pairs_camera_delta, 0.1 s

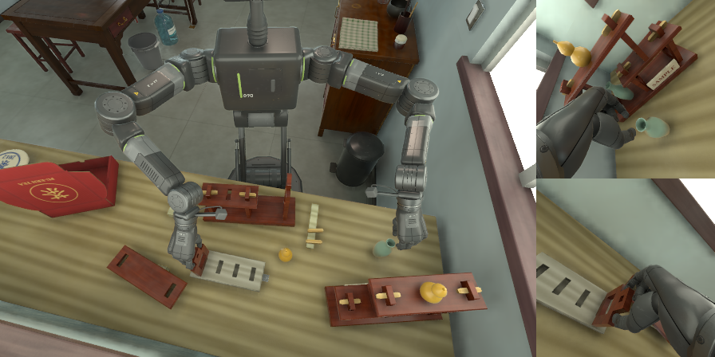R -226 239 804, 0 51 86, -20 84 -50, 30, tips 15 15 124, 15 77 125, 6 43 74, -10 40 66, -21 39 59. L 400 188 799, 17 51 84, -1 -86 52, 11, tips 15 -28 124, 15 -66 125, 7 -43 74, -10 -40 66, -22 -40 59. Base. Camera 947, -1 -51 -86

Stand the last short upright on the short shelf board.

R: position x=+0 y=+0 z=+0 rotation rx=+0.0 ry=-0.1 rz=-0.1 grip=-5 thumb thumb_x=+0 thumb_y=+4 thumb_z=+0 index index_x=+0 index_y=-5 index_z=+0 middle middle_x=+0 middle_y=+0 middle_z=+0 ring ring_x=+0 ring_y=+0 ring_z=+1 little little_x=+0 little_y=+0 little_z=+0 | L: grip=-1 thumb thumb_x=+0 thumb_y=+0 thumb_z=+0 index index_x=+0 index_y=+0 index_z=+0 middle middle_x=+0 middle_y=+0 middle_z=+0 ring ring_x=+0 ring_y=+0 ring_z=+0 little little_x=+0 little_y=+0 little_z=+0 | base forward=+0 left=+0 turn_left=+0.0
